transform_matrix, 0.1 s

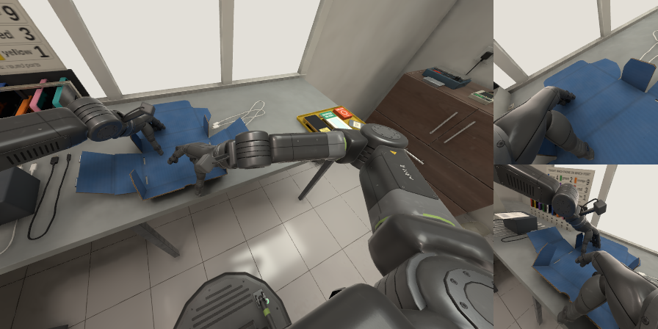R 467 -14 56, 0 49 -87, 92 34 19, 96, tips 15 -12 123, 24 106 124, 6 106 125, -10 40 66, -21 39 60. L 676 37 17, 1 -31 -95, -99 16 -6, 96, tips 15 13 123, 21 -106 124, 3 -108 125, -11 -106 122, -28 -105 102. Base. Head -24 40. Camera 184 -34 445, 53 -31 -79, -40 -91 9
right matrix: -0.393 0.920 -0.005 0.467 0.799 0.344 0.494 -0.014 0.456 0.190 -0.870 0.056; gripper: 0.096; thumb: 0.015 -0.012 0.123; index: 0.024 0.106 0.124; middle: 0.006 0.106 0.125; ring: -0.010 0.040 0.066; little: -0.021 0.039 0.060
left matrix: -0.166 -0.986 0.007 0.676 -0.938 0.156 -0.311 0.037 0.306 -0.058 -0.950 0.017; gripper: 0.096; thumb: 0.015 0.013 0.123; index: 0.021 -0.106 0.124; middle: 0.003 -0.108 0.125; ring: -0.011 -0.106 0.122; little: -0.028 -0.105 0.102
base: 0.000 0.000 0.000
head: -0.420 0.699

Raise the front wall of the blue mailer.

right matrix: -0.458 0.876 0.152 0.488 0.772 0.306 0.557 -0.012 0.442 0.372 -0.816 0.043; middle: 0.006 0.107 0.125; little: -0.021 0.039 0.059
left matrix: -0.160 -0.987 -0.008 0.675 -0.938 0.155 -0.310 0.036 0.307 -0.042 -0.951 0.007; gripper: 0.089; thumb: 0.013 0.007 0.124; middle: 0.002 -0.108 0.125; ring: -0.014 -0.106 0.122
